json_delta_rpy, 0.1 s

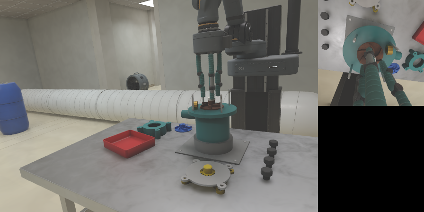R 522 -49 962, -1 0 -100, 83 -56 -1, 42. Camera 1204 192 1104, -81 -54 -23, -54 84 -9

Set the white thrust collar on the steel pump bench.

{"arm": {"position": {"x": 0.2, "y": 0.1, "z": -2.4}, "rotation": {"roll": 0.0, "pitch": 0.0, "yaw": -0.2}}}
